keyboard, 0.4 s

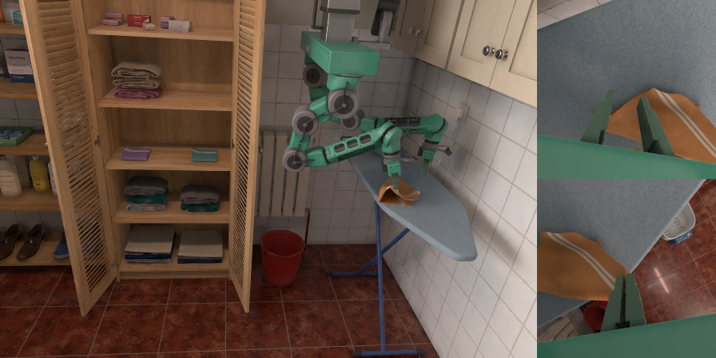R 572 729 1440, 30 95 -5, -17 0 -99, 2. L 762 753 1648, 0 100 -1, -43 -1 -90, 36. Base. Camera 1705, 3 44 90, 100 -6 0

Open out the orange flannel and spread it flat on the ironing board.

R> d1 r12 s38 e12 j1 x2 L> a11 f7 s47 e11
